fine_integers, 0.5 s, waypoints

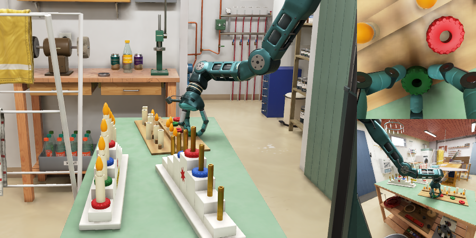R 475 -177 24, 1 0 -100, -59 -81 -1, 39, tips 0 -25 153, 23 13 153, -28 16 153. Base. Camera 344 1350 479, 11 -96 -25, -99 -12 1
47452,-17681,2440,-29841,9760,-167,3915,0,-2490,15312,2262,1306,15289,-2824,1630,15265,0,0,0

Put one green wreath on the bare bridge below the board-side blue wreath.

46734,-11724,8440,-29941,9810,-138,2064,0,-873,14563,335,191,14261,-728,475,14424,-34,0,-4
